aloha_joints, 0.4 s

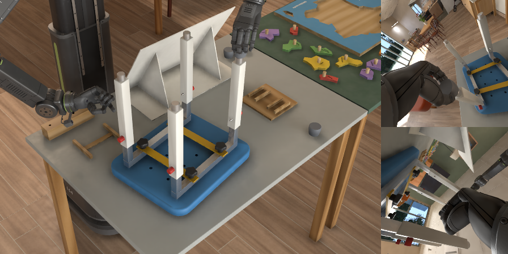R joints 26 68 -89 102 -124 -57 94, 413 -231 179, 99 14 -3, -12 96 27, 0, tips 18 37 67, 15 40 105, 5 37 63, -8 34 56, -18 33 50. L joints 104 16 -111 53 -46 55 140, 657 38 404, 0 0 -100, -42 91 0, 35, tips 13 -15 104, 17 -63 105, 4 -63 105, -10 -57 102, -23 -59 92. Torso joints 789. Base. Camera 1479 -907 1203, -55 51 -66, 68 74 1
[1.823, 0.286, -1.932, 0.928, -0.806, 0.954, 2.447, 0.43, 0.013, -0.015, 0.104, 0.017, -0.063, 0.105, 0.004, -0.063, 0.105, -0.010, -0.057, 0.102, -0.023, -0.059, 0.092, 0.455, 1.193, -1.559, 1.772, -2.161, -1.001, 1.639, 0.00, 0.018, 0.037, 0.067, 0.015, 0.040, 0.105, 0.005, 0.037, 0.063, -0.008, 0.034, 0.056, -0.018, 0.033, 0.050, 0.789, 0.000, 0.000, 0.000]

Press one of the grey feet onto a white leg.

[1.822, 0.299, -1.932, 0.948, -0.809, 0.940, 2.447, 0.24, 0.013, -0.027, 0.102, 0.017, -0.055, 0.104, 0.004, -0.057, 0.104, -0.010, -0.057, 0.102, -0.023, -0.059, 0.092, 0.455, 1.193, -1.559, 1.773, -2.161, -1.001, 1.639, 0.00, 0.017, 0.037, 0.068, 0.015, 0.040, 0.105, 0.005, 0.036, 0.063, -0.008, 0.033, 0.056, -0.018, 0.033, 0.050, 0.789, 0.000, 0.000, 0.000]
